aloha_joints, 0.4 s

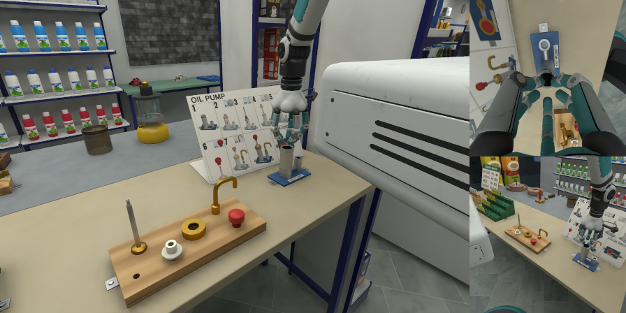R joints 4 49 97 0 35 -142, 613 -40 150, 0 0 -100, -74 68 0, 29, tips 0 -23 146, 21 -7 146, 14 18 146, -14 18 146, -21 -7 146. Torso joints 864. Camera -13 351 420, 86 -30 -42, -33 -94 -1
[0.074, 0.854, 1.685, 0.003, 0.605, -2.475, 0.19, 0.000, -0.023, 0.146, 0.021, -0.007, 0.146, 0.014, 0.018, 0.146, -0.014, 0.018, 0.146, -0.021, -0.007, 0.146, 0.864]

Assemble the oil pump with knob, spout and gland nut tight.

[-0.071, 0.728, 1.824, -0.001, 0.591, -2.341, 0.19, 0.000, -0.023, 0.146, 0.021, -0.006, 0.146, 0.014, 0.018, 0.146, -0.014, 0.018, 0.146, -0.021, -0.007, 0.146, 0.864]
